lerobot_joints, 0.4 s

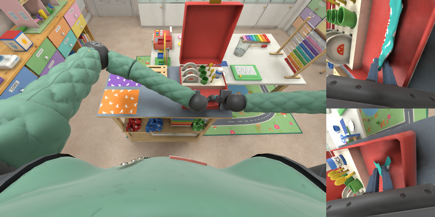R joints 81 71 -124 133 9 -58 6, 572 -349 791, 64 0 -77, -77 1 -64, 10. L joints 74 9 -112 115 -156 87 26, 572 -192 791, 64 -11 -76, -77 0 -64, 12. Torso joints 709. Base. Head 0 60. Camera 128 -6 1451, 49 0 -87, 0 -100 0
{"right_j1.pos": 80.7, "right_j2.pos": 71.5, "right_j3.pos": -124.5, "right_j4.pos": 133.2, "right_j5.pos": 8.5, "right_j6.pos": -57.8, "right_j7.pos": 6.1, "right_grip.pos": 9, "left_j1.pos": 73.7, "left_j2.pos": 8.8, "left_j3.pos": -112.2, "left_j4.pos": 114.8, "left_j5.pos": -155.6, "left_j6.pos": 86.9, "left_j7.pos": 26.3, "left_grip.pos": 11, "t1.pos": 709.3, "forward.pos": 0.0, "left.pos": 0.0, "turn_left.pos": 0.0, "pan.pos": 0.0, "tilt.pos": 60.2}

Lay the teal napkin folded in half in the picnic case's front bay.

{"right_j1.pos": 80.7, "right_j2.pos": 71.6, "right_j3.pos": -124.5, "right_j4.pos": 133.4, "right_j5.pos": 8.5, "right_j6.pos": -57.9, "right_j7.pos": 6.1, "right_grip.pos": 16, "left_j1.pos": 73.8, "left_j2.pos": 8.7, "left_j3.pos": -112.0, "left_j4.pos": 114.9, "left_j5.pos": -155.2, "left_j6.pos": 87.1, "left_j7.pos": 26.2, "left_grip.pos": 16, "t1.pos": 709.4, "forward.pos": 0.0, "left.pos": 0.0, "turn_left.pos": 0.0, "pan.pos": 0.0, "tilt.pos": 60.2}
